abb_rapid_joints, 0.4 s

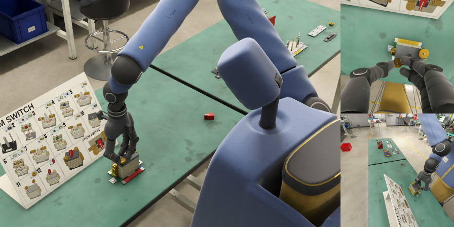R joints 132 5 -113 123 -52 26 -73, 513 130 112, -1 0 -100, 18 -98 0, 13, tips 0 -18 176, 15 17 178, -15 17 178. Torso joints 559. Base. Camera -477 835 1236, 57 -54 -62, -69 -73 0
MoveAbsJ [132.2,5.5,-112.9,122.7,-51.9,26.2,-73.0], vmax, fine, tool0;
g_MoveTo 12.6;
Set_thumb [0.0,-18.4,176.1];
Set_index [15.2,16.6,177.7];
Set_middle [-15.2,16.8,177.6];
Set_torso [558.7];
Set_base [0.0,0.0,0.0];

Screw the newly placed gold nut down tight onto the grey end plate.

MoveAbsJ [135.4,4.1,-116.0,123.2,-47.3,27.0,-117.5], vmax, fine, tool0;
g_MoveTo 12.8;
Set_thumb [0.0,-17.8,176.0];
Set_index [15.2,16.0,177.7];
Set_middle [-15.2,17.3,177.5];
Set_base [0.0,0.1,0.0];
